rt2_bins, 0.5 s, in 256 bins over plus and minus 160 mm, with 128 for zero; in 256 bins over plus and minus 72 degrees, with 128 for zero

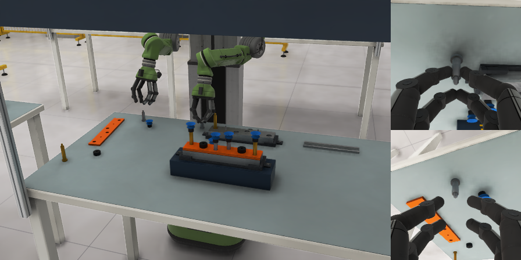R 374 -190 95, 35 -9 -93, 26 96 0, 31, tips 18 -23 147, 18 23 147, -18 23 147, -18 -23 146. L 406 87 48, 37 0 -93, 0 100 0, 8, tips 18 12 146, 18 -12 146, -18 -4 146, -18 7 146. Base. Camera 1881 585 726, -85 -30 -42, -32 95 -3

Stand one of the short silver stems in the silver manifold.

0 128 128 128 128 128 128 193 128 128 128 128 128 128 128 128 128 128 128 128 137 152 188 129 128 137 255 128 125 127 128 130 126 128 130 126 128 125 125 128 128 128
